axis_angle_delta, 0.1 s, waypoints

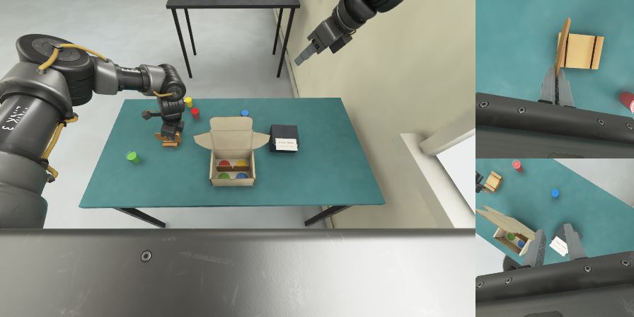R 611 -186 424, 35 35 -87, 71 -70 1, 30. L 576 283 97, 5 29 -95, 99 -13 1, 2. Base. Head 0 60. Camera 117 0 714, 50 0 -87, 0 -100 0

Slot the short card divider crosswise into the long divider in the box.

right position: 0.0 0.0 0.0; rotation: 0.22 0.14 -0.97 0.2
left position: -7.6 -5.4 4.4; rotation: 0.00 0.03 -1.00 22.4; gripper: 0.0
head: 0.3 -0.3
